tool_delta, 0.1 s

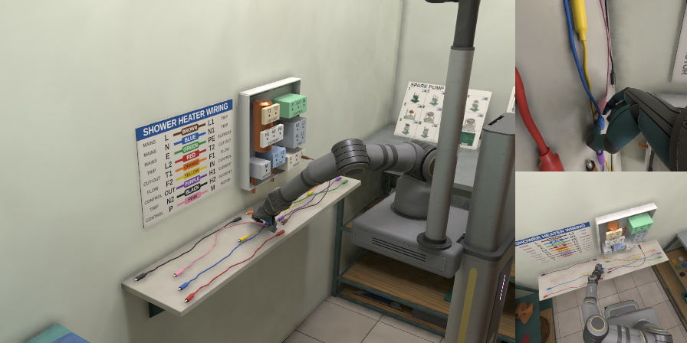R 37 834 1617, 31 81 50, -85 0 53, 12, tips 14 22 91, 14 57 91, 6 37 63. Base. Camera 835, 0 37 93, 100 -1 0

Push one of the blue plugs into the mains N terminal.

R485499479t500501500i500500500
